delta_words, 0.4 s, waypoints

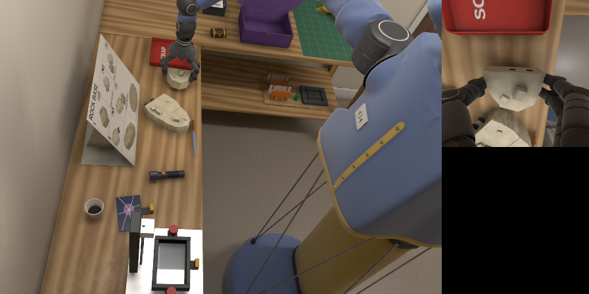R 45 1228 1287, 0 100 1, 100 0 -3, 97, tips 0 -63 177, 15 59 178, -15 55 178. Base. Camera 1290, 15 79 59, 98 -18 0

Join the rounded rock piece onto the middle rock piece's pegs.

R left 5 up 1 near 22 cw 27 close 15t500518499i500485500m500487499 B500500500
